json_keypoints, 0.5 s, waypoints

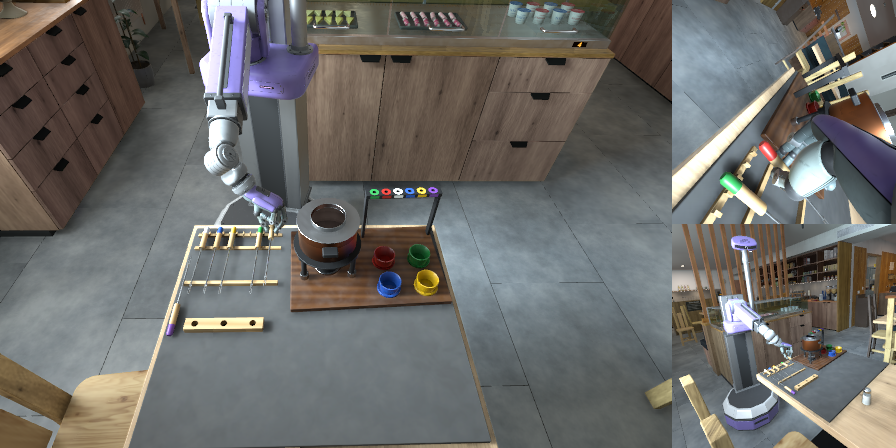R 542 227 72, 31 6 -95, -19 98 0, 9, tips 15 36 122, 24 60 122, 6 60 123, -8 29 71, -16 29 62. Base. Camera 1221 511 841, -68 -11 -72, -18 98 3
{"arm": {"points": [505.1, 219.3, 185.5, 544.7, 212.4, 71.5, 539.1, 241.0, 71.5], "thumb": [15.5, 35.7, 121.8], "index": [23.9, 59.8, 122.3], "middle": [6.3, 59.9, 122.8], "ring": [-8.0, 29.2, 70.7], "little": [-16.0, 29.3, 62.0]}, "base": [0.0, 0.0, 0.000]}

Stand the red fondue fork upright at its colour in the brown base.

{"arm": {"points": [583.5, 263.3, 360.4, 575.6, 290.1, 243.3, 577.3, 309.2, 249.2], "thumb": [17.3, 52.2, 114.7], "index": [22.5, 52.3, 120.4], "middle": [5.4, 50.2, 118.4], "ring": [-8.2, 29.1, 68.6], "little": [-15.2, 29.7, 63.3]}}
